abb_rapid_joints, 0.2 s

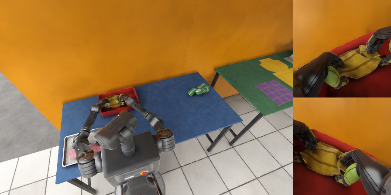R joints 49 9 -43 71 15 -54 47, 679 -28 832, 26 28 -92, 97 -3 26, 40, tips 15 19 124, 21 74 125, 4 74 125, -13 75 121, -28 77 109. L joints 51 23 -46 73 36 -45 37, 682 106 835, 23 -35 -91, -96 4 -27, 40, tips 15 -19 124, 21 -74 126, 4 -74 125, -12 -74 121, -28 -76 109. Torso joints 362. Base. Camera -270 -13 1909, 64 -19 -74, -30 -95 -2
T_ROB_R: MoveAbsJ [49.3,9.4,-42.8,71.2,15.3,-54.2,47.3], vmax, fine, tool0;
T_ROB_R: g_MoveTo 40.0;
T_ROB_R: Set_thumb [15.2,19.3,124.2];
T_ROB_R: Set_index [20.9,74.3,125.3];
T_ROB_R: Set_middle [4.2,74.1,125.4];
T_ROB_R: Set_ring [-12.6,74.6,121.3];
T_ROB_R: Set_little [-27.5,76.9,109.4];
T_ROB_L: MoveAbsJ [50.9,23.1,-45.7,72.8,36.4,-45.3,36.8], vmax, fine, tool0;
T_ROB_L: g_MoveTo 40.0;
T_ROB_L: Set_thumb [14.9,-18.9,124.5];
T_ROB_L: Set_index [21.3,-74.0,125.6];
T_ROB_L: Set_middle [3.9,-73.9,124.8];
T_ROB_L: Set_ring [-12.4,-74.5,121.4];
T_ROB_L: Set_little [-27.6,-76.4,108.9];
Set_torso [361.8];
Set_base [0.0,0.0,0.0];

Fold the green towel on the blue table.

T_ROB_R: MoveAbsJ [49.1,9.6,-42.8,71.7,15.3,-54.4,47.3], vmax, fine, tool0;
T_ROB_R: g_MoveTo 39.8;
T_ROB_R: Set_thumb [15.1,19.5,124.8];
T_ROB_R: Set_index [20.9,74.1,125.2];
T_ROB_R: Set_middle [4.1,74.3,125.4];
T_ROB_R: Set_ring [-12.5,74.7,121.3];
T_ROB_R: Set_little [-27.8,76.2,108.9];
T_ROB_L: MoveAbsJ [50.6,23.3,-45.6,73.5,36.1,-45.7,37.1], vmax, fine, tool0;
T_ROB_L: g_MoveTo 40.2;
T_ROB_L: Set_thumb [14.9,-19.0,124.5];
T_ROB_L: Set_index [21.4,-73.7,125.6];
T_ROB_L: Set_middle [4.0,-74.0,124.7];
T_ROB_L: Set_ring [-12.1,-74.5,122.1];
T_ROB_L: Set_little [-28.1,-75.5,109.3];
